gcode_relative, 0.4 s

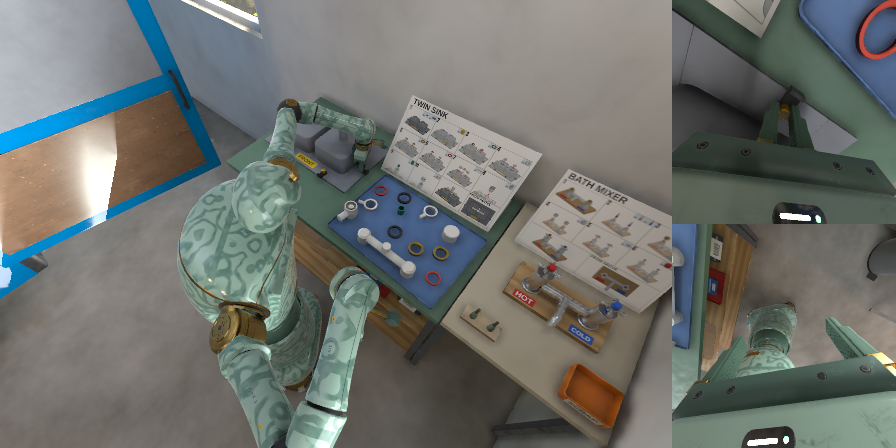R 364 -192 292, 0 0 -100, 0 -100 0, 110. L 360 582 35, 1 0 -100, -24 -97 -1, 15. Base. Camera 367 -426 1067, -8 56 -83, 100 10 -3

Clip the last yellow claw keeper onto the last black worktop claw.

T2 G91 G1 X0.3 Y0.0 Z0.8 A0.0 B0.0 C0.0 S0.0
